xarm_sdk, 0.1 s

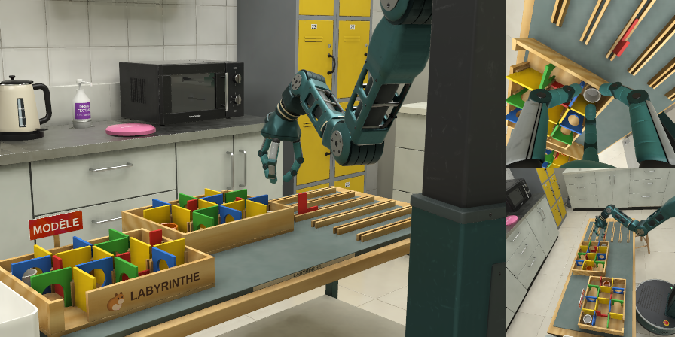R 599 -13 139, 5 8 -100, -96 -29 -7, 34, tips 0 -25 152, 21 12 153, -22 12 152. Base. Camera -803 724 486, 88 -42 -20, -43 -90 0
arm.set_servo_cartesian([599.4, -13.1, 138.8, -175.9, 3.8, -73.0])
arm.set_gripper_position(193)
arm.move_thumb(0.0, -25.5, 152.4)
arm.move_index(21.4, 12.4, 152.5)
arm.move_middle(-21.6, 12.5, 152.3)
base.move(0.0, 0.0, 0.0)

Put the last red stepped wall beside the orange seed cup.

arm.set_servo_cartesian([604.1, -63.9, 137.7, -178.2, 7.2, -73.7])
arm.set_gripper_position(196)
arm.move_thumb(0.0, -25.9, 152.5)
arm.move_index(22.0, 12.5, 152.7)
arm.move_middle(-21.9, 12.6, 152.3)
